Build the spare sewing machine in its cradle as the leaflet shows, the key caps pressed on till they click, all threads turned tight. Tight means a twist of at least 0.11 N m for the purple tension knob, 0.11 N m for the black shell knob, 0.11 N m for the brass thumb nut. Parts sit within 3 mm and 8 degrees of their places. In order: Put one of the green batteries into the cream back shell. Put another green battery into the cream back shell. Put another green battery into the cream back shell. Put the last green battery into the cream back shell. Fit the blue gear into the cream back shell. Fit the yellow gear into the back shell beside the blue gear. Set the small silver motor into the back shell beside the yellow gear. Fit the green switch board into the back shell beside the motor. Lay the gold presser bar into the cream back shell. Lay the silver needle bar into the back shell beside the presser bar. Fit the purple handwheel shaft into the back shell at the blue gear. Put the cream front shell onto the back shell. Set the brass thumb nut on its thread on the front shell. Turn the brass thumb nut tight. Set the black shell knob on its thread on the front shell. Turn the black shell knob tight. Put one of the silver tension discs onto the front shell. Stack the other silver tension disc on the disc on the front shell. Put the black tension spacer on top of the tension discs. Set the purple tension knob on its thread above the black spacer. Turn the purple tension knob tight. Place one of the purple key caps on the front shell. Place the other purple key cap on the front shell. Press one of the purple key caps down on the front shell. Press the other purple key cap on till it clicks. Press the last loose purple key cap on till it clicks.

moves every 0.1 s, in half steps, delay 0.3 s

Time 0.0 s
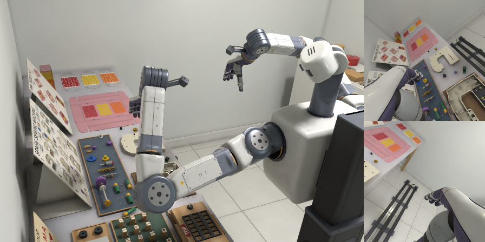C528 R551626575500600500461500592096t515488623i521606624m504606625r487607622l472604602e633596589 L471637507500600500539500408096t515512623i521394624m504394625r487393622l472396602e481648428

hold
R500498500 L500498500
R500490500e500490500 L500490500e500490500
R500478500e500478500 L500478500e500478500
R500468500e500468500 L500468500e502468499
R500460500e500460500 L500460500e500460500
R500452500e500454500 L500452500e499454503
R500442500e501448497 L500442500e496448505
R500448500e501452497 L500448500e497452504
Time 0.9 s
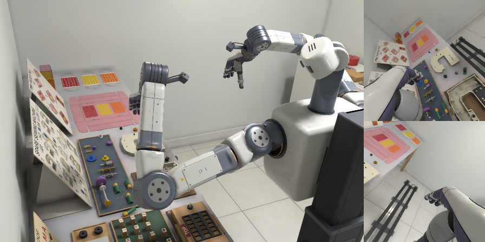C528 R551622575500600500461500592096t515488623i521606624m504606625r487607622l472604602e633590589 L471632507500600500539500408096t515512623i521394624m504394625r487393622l472396602e481642428

R500454500e500456500 L500454500e499456503
R500454500e500454500 L500454500e500454500
R500456500e500454500 L500456500e502454499
R500456500e500454500 L500456500e500454500
R500454500e500456500 L500454500e500456500
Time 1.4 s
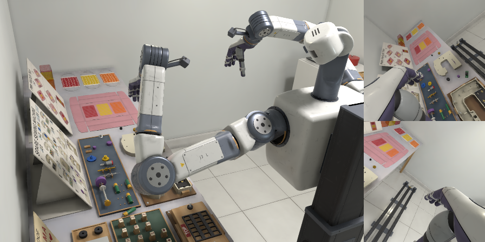C528 R551609575500600500461500592096t515488623i521606624m504606625r487607622l472604602e633578589 L471619507500600500539500408096t515512623i521394624m504394625r487393622l472396602e481630429

R500456500e500456500 L500454500e500456500
R500458500e501458502 L500460500e502458499
R500458500e501456502 L500458500e502456499
R500454500e500454500 L500454500e500454500
R500452500e502452499 L500452500e500452500
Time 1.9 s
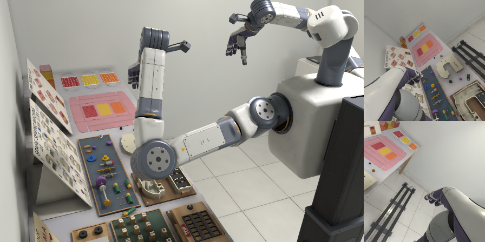C528 R551597575500600500461500592096t515488623i521606624m504606625r487607622l472604602e633567589 L471608507500600500539500408096t515512623i521394624m504394625r487393622l472396602e481619429

R500452500e500454500 L500454500e500454500
R500454500e500454500 L500454500e500454500
R500456500e500456500 L500456500e502456499
R500460500e501456502 L500458500e502456499
R500456500e501454502 L500456500e502456499
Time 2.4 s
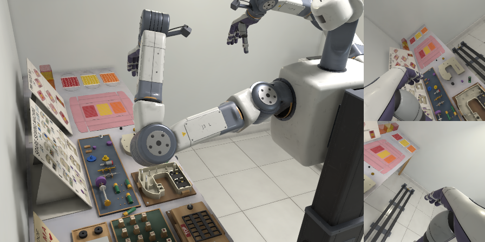C528 R551586575500600500461500592096t515488623i521606624m504606625r487607622l472604602e633555589 L471596507500600500539500408096t515512623i521394624m504394625r487393622l472396602e481607429

R500452500e500452500 L500452500e500452500
R500452500e500452500 L500452500e500452500
R500456500e500456500 L500456500e501454497
R500464500e501460502 L500464500e503460496
R500472500e502466504 L500472500e504468494
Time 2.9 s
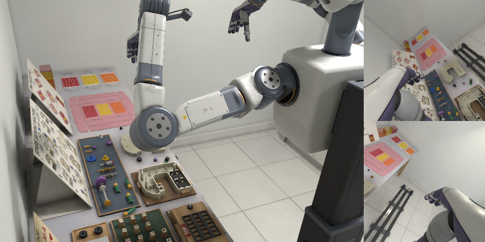C528 R551574575500600500461500592096t515488623i521606624m504606625r487607622l472604602e633543589 L471585507500600500539500408096t515512623i521394624m504394625r487393622l472396602e481595429

R500484500e501480502 L500484500e505480497
hold
hold
hold
hold
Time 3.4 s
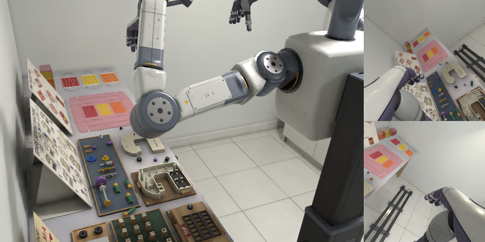C528 R551567575500600500461500592096t515488623i521606624m504606625r487607622l472604602e633537589 L471578507500600500539500408096t515512623i521394624m504394625r487393622l472396602e481589428

hold
hold
Ri498500500m500487500r500495501
Ri496500500m500461491r500472499l501485506
Ri495500500m501444468r501440477l505454502
Rm502455454r502442452l507437477
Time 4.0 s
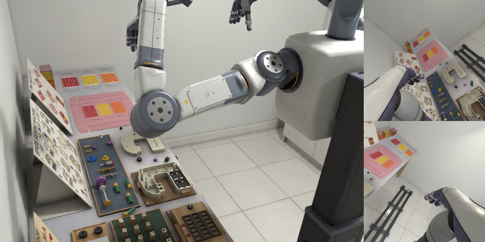C528 R551567575500600500461500592096t515488623i521606624m504603625r487606622l472604602e633537589 L471578507500600500539500408096t515512623i521394624m504394625r487393622l472396602e481589428

Ri498500500m502478461r505468448l506454454
Rr502494469l504483458
Rr500500490l501499481
Rm500500498r500500498l500502495
Rr500500498l501500498
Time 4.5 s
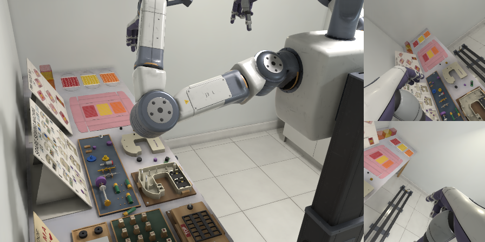C528 R551567575500600500461500592071t515488623i516605624m506544576r490540569l478538566e633537589 L471578507500600500539500408096t515512623i521394624m504394625r487393622l472396602e481589428

R499502498498500501500
R499508494494498501500l500500498
R497516486487498500500e503508505
R496522479480496501500e504510507
R494528471472496503500e505514509
R494532462466494504500e506520512
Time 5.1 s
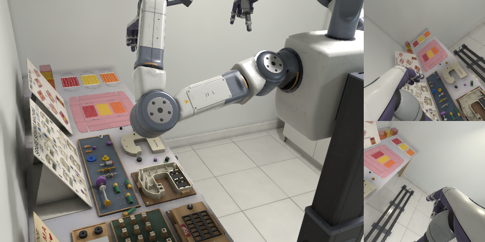C528 R550569574500600496460504592072t515488623i515606624m506544575r490540566l478539560e633538590 L471578507500600500539500408096t515512623i521394624m504394625r487393622l472396602e481589428

R494534454459494503500e506524515
R494534445453496504500e506528515
R495530437446498505500e508532516
R497526429439500504500e509536518
R498516422435502504500e510540520
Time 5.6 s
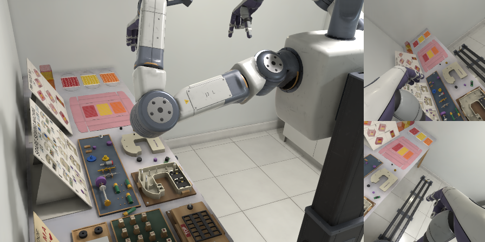C528 R549576562498594466456530585072t515488623i515606624m506544575r490540566l478539560e635543593 L471578507500600500539500408096t515512623i521394624m504394625r487393622l472396602e481589428

R498506418428504503500e510544520
R499490420420508503500e515548520
R497474425415512501500e516552519
R497460432409516497500e516558519
R494446445404520493500e518560518
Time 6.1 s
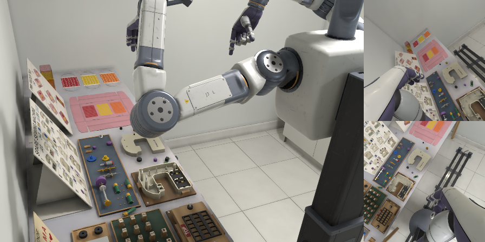C528 R548578541493559420456570556072t515488623i515606624m506544575r490540566l478539560e637553597 L471578507500600500539500408096t515512623i521394624m504394625r487393622l472396602e481589428

R489432461400524489500e522558516
R483424484398528485500e523560513
R477422512395532480500e524568512
R471426540391534473500e525570510 Le501496497
R465438567389534467500e526568507
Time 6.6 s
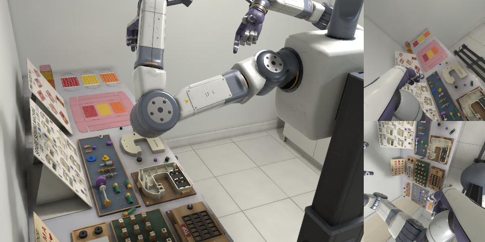C528 R545561528477484404467594492072t515488623i515606624m506544575r490540566l478539559e642566601 L471578507500600500539500408096t515512623i521394624m504394625r487393622l472396602e481589428

R461458590388534461500e529568503 Le497506504
R457482610389534456500e532568501
R458514623389534449500e528570497
R459546631391532446500e533572494
R466580630391530441500e534568492
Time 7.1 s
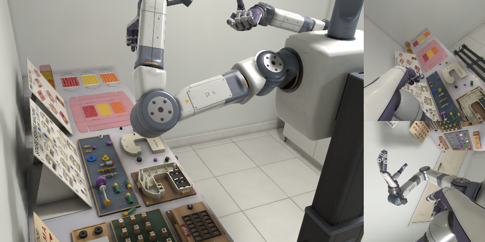C528 R535546548440430463478560423072t515488623i515606624m506544575r490540566l478539559e648582603 L471578507500600500539500408096t515512623i521394624m504394625r487393622l472396602e481589428

R474610624394528438500e535566489
R483642612394528433500e533566485
R497668596394526429500
R513688570396524425500e535562480
R532690544403522426500e534560478
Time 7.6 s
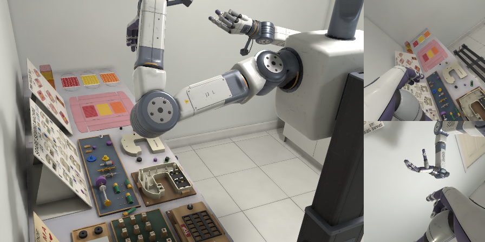C528 R526569582411472536467488407072t515488623i515606624m506544575r490540566l478539559e656598601 L471578507500600500539500408096t515512623i521394624m504394625r487393622l472396602e481589428

R547678521416518428500e533554476
R559658506425514433500e529546478
R567638495437512438500e527538479
R570620491446512442500e524534481
R571596493455510447500e520528483
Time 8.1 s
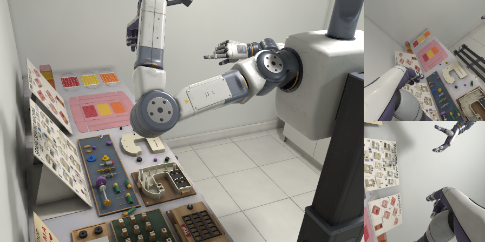C528 R535617592429559538432456441072t515488623i515606624m506544575r490540566l478539559e665612595 L471578507500600500539500408096t515512623i521394624m504394625r487393622l472396602e481589428

R570580500464510451500e519524484
R567564504471510456500e515520486
R564554507478512462500e513518486
R560544512483512466500e511518487
R556534516486510469500e508514489
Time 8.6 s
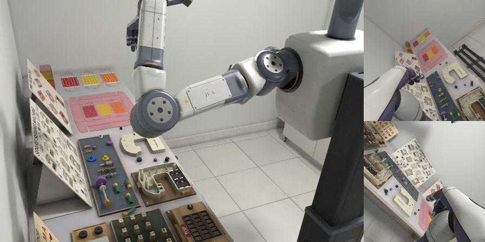C528 R554642590466593513411473463072t515488623i515606624m506544575r490540566l478539559e671619591 L471578507500600500539500408096t515512623i521394624m504394625r487393622l472396602e481589428

R549528517488508472500e506512490
R544522516491508478500e505508493
R538520512493508481500e506508495
R530514510494506485500e504506495
R522508507496504488500e501504497
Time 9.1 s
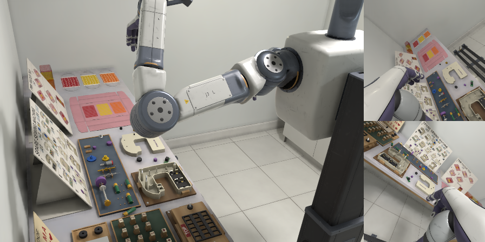C528 R568651594491600503404492473072t515488623i515606624m506544575r490540566l478539559e673623588 L471578507500600500539500408096t515512623i521394624m504394625r487393622l472396602e481589428

R513506504498502492500e501502497
hold
hold
hold
hold
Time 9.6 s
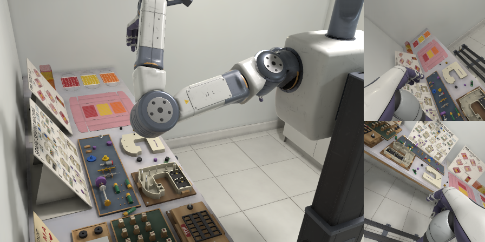C528 R574654595500600500403500476072t515488623i515606624m506544575r490540566l478539559e674624587 L471578507500600500539500408096t515512623i521394624m504394625r487393622l472396602e481589428

B501500504
B503500509
B505500516
B507500522
B509500528
B511499534
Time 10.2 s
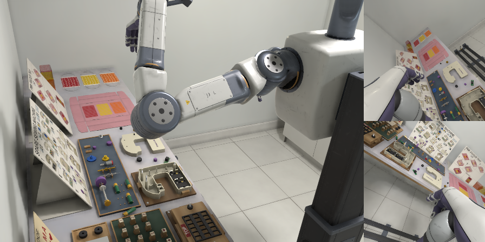C528 R570654595500600500404500474072t515488623i515606624m506544575r490540566l478539559e671624590 L470578504500600500542500409096t515512623i521394624m504394625r487393622l472396602e482589426

B513499540
B516499546
B518497551
B520496555
B522496560
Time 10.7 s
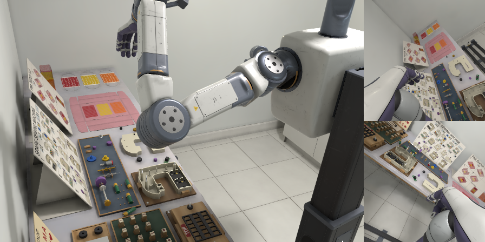C528 R552654594500600500408500460072t515488623i515606624m506544575r490540566l478539559e652624603 L466577490500600500554500416096t515512623i521394624m504394625r487393622l472396602e489589414

B524494563
B526491567
B528489572
R501500502 B529488575
B530486578
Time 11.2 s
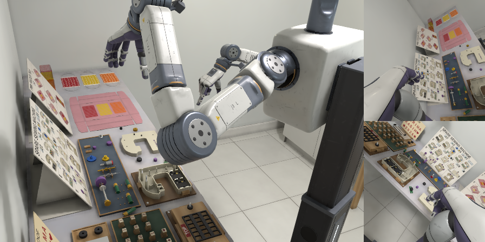C528 R524654590500600500420500440072t515488623i515606624m506544575r490540566l478539559e619624622 L463578469500600500572500431096t515512623i521394624m504394625r487393622l472396602e504589401

B530482579
B531479581
B531478582
B529475584
B527473584
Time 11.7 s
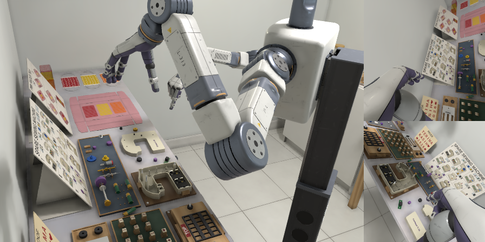C528 R493654580500600500441500419072t515488623i515606624m506544575r490540566l478539559e575624639 L471578446500600500589500455096t515512623i521394624m504394625r487393622l472396602e530589393

B526471585
B524470584
B522469582
B519468581
B516469579
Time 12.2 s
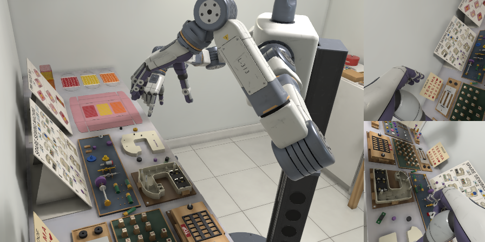C528 R470654564500600500470500405072t515488623i515606624m506544575r490540566l478539559e528624645 L492578430500600500599500486096t515512623i521394624m504394625r487393622l472396602e564589398

B513470576
B510471573
B508473570
B507474567
B505476562
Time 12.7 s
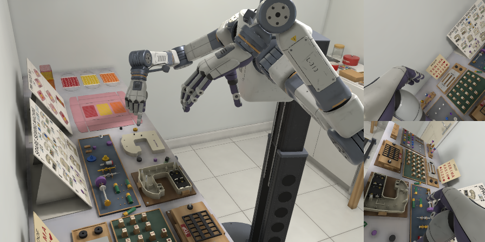C528 R459654545500600500500500400072t515488623i515606624m506544575r490540566l478539559e492624641 L520578424500600500599500516096t515512623i521394624m504394625r487393622l472396602e599589415

B503478558
B501481552
B501483548
B501485543
B499488537
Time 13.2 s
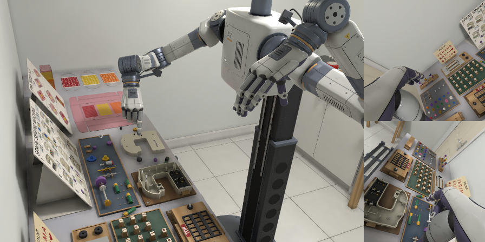C528 R459654530500600500523500403072t515488623i515606624m506544575r490540566l478539559e469624630 L546578426500600500592500538096t515512623i521394624m504394625r487393622l472396602e625589435

B499490532
B500492526
B499494519
B499496513
B500498507
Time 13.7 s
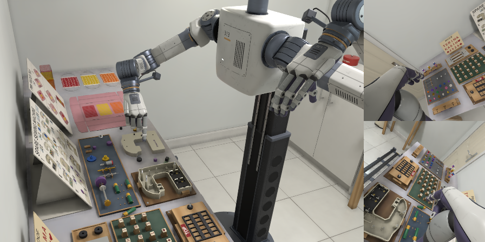C528 R463654520500600500536500407072t515488623i515606624m506544575r490540566l478539559e458624620 L563578429500600500586500551096t515512623i521394624m504394625r487393622l472396602e640589449

hold
hold
R490516494t500505501i500495501
R481536489t500512501i500489501
R468560481t500508501i500492501
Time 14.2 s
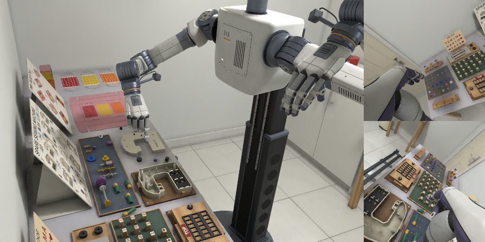C528 R464654518500600500538500408072t515488623i515606624m506544575r490540566l478539559e457624618 L566578430500600500585500553096t515512623i521394624m504394625r487393622l472396602e643589452

R456576475t500506500i500494500
R450590472t500504501i500495501
R447596471t500513501i500486501m500500498r500500498l501500498
R448596468t500502500i500499500m500500499r499500500l501500500
R448594468t500498499m500500501r500500501
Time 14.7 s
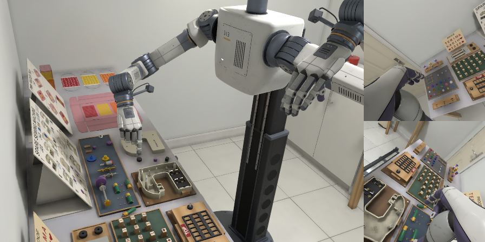C528 R455669513500600500538500408054t515499624i515593625m506544575r490540566l478539559e459628614 L566578430500600500585500553096t515512623i521394624m504394625r487393622l472396602e643589452

R450590472m500500501l500500501
R453580475
R465560480
R477542487
R487520493
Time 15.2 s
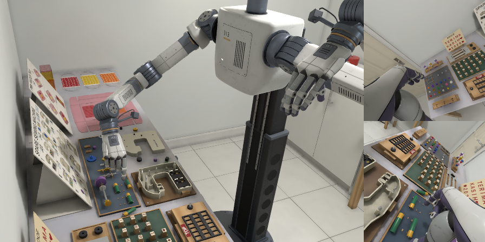C528 R443692506500600500538500408052t515501624i515592625m506544574r490540566l479539559e463632600 L566578430500600500585500553096t515512623i521394624m504394625r487393622l472396602e643589452

R495506498
hold
hold
R506522504t500506500i500495500
R512540505
R511544503t500506500i500495500
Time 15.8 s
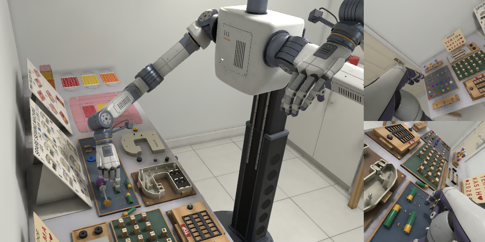C528 R439697504500600500538500408052t515501624i515592625m506544574r490540566l479539560e465632595 L567578430500600500585500553096t515512623i521394624m504394625r487393622l472396602e643589452

R505532502t500506500i500495500
R501520502t500505500i500495500
R500508500t500505500i500495500
Rt500504500i500495500
Rt500504500i500495500
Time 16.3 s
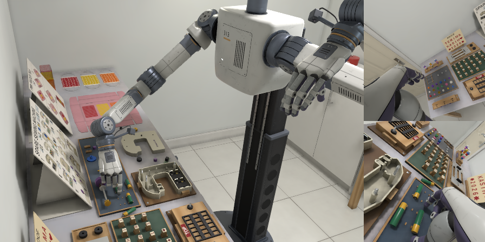C528 R441705505500600500538500408040t515509624i516585625m506544574r490540566l479539560e467635594 L567578430500600500585500553096t515512623i521394624m504394625r487393622l472396602e643589452

Rt500504500i500495500
Ri500495500
Rt500504500i500495500
Rt500503500i500497500r500500499
Rt500508499i500493499m500500497r500500497l500501498
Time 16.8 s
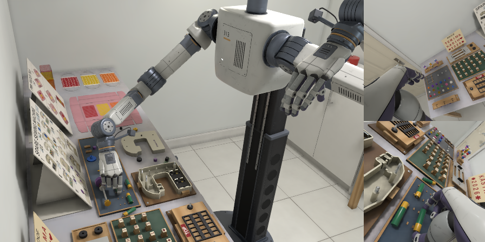C528 R441706505500600500538500408031t515514624i516578625m506544574r490540566l479539560e467635594 L567578430500600500585500553096t515512623i521394624m504394625r487393622l472396602e643589452

Rt501512498i501489498l501500497
Rt501511499m500500497r500500497l501500497
Rt501512499i501488498m500500497r500500497l501501498
Rm500500497r500500497l501500498
Rm500500497r500500497l500500498
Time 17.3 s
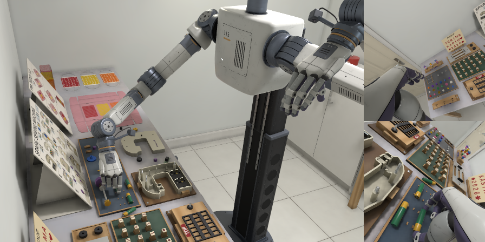C528 R441705505500600500538500408029t515516624i515576625m506544572r490540564l479539557e467635594 L567578430500600500585500553096t515512623i521394624m504394625r487393622l472396602e643589452

Rm500500497r500500497l500500498
R503492501
R507474501m500500497r500501497l500501498
R521456502
R545442504m500500497l500501498e485494546
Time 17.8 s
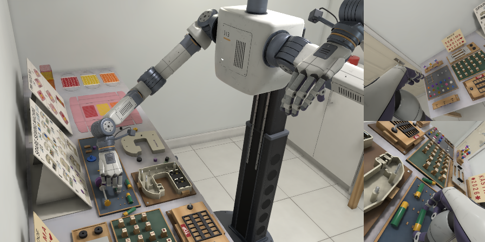C528 R441705505500600500538500408028t515516624i515575625m506544567r491540559l479540554e467635594 L567578430500600500585500553096t515512623i521394624m504394625r487393622l472396602e643589452

R569436507m500501498r499501499
R586432510
R598442511
R609458511t500512498r500502499l500501499
R614476511
